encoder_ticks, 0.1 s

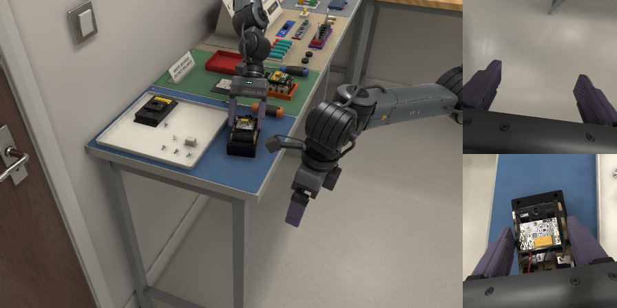R joints 44 62 -99 110 -2 -21 -120, 397 -193 63, 46 45 -77, 69 -72 0, 68. L joints 12 -5 -12 90 31 -100 100, 500 146 109, 5 -14 -99, -89 -46 2, 94. Torso joints 626. Base. Camera 954 566 742, -43 -64 -64, -82 57 -1
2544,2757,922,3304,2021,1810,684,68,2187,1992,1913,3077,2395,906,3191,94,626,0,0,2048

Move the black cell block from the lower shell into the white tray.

2563,2787,935,3350,1991,1796,701,58,2188,1992,1913,3076,2395,907,3191,94,626,0,0,2048
